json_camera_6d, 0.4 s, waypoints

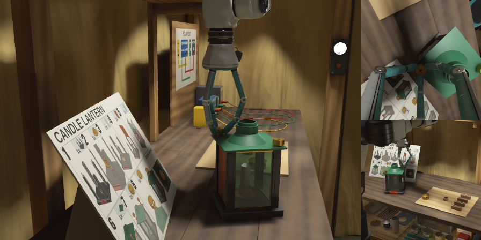R 94 20 910, 0 98 22, 38 20 -90, 18, tips 0 -16 199, 14 8 199, -14 7 199. Camera 402, 0 -98 -22
{"arm": {"position": [0.094, 0.020, 0.910], "rotation": [0.924, -0.084, 0.373, 0.383, 0.200, -0.902], "gripper": 0.018, "thumb": [0.000, -0.016, 0.199], "index": [0.014, 0.008, 0.199], "middle": [-0.014, 0.007, 0.199]}}

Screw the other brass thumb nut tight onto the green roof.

{"arm": {"position": [0.092, 0.021, 0.909], "rotation": [0.821, 0.122, -0.557, -0.571, 0.180, -0.801], "gripper": 0.003, "thumb": [0.000, -0.003, 0.195], "index": [-0.003, -0.001, 0.193], "middle": [0.003, -0.003, 0.193]}}
